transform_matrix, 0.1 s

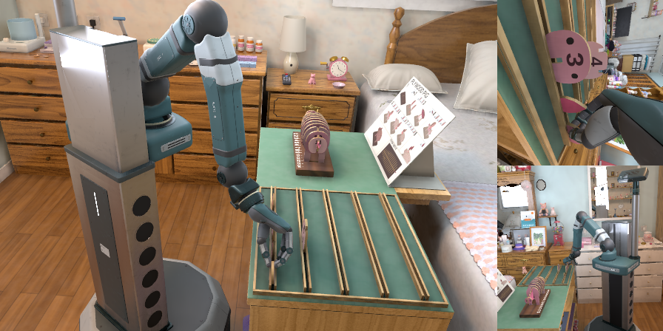R -24 -530 44, -56 -40 -72, 59 -81 0, 1, tips 15 37 124, 21 54 126, 4 54 125. Base. Camera -633 -925 706, 69 54 -49, 63 -77 3
matrix: 0.583 0.586 -0.563 -0.024 0.424 -0.810 -0.404 -0.530 -0.693 -0.003 -0.721 0.044; gripper: 0.001; thumb: 0.015 0.037 0.124; index: 0.021 0.054 0.126; middle: 0.004 0.054 0.125
base: 0.000 0.000 0.000

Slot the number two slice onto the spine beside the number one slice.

matrix: 0.583 0.586 -0.563 -0.024 0.424 -0.810 -0.404 -0.529 -0.693 -0.003 -0.721 0.056; gripper: 0.000; thumb: 0.016 0.051 0.118; index: 0.020 0.043 0.121; middle: 0.004 0.048 0.123
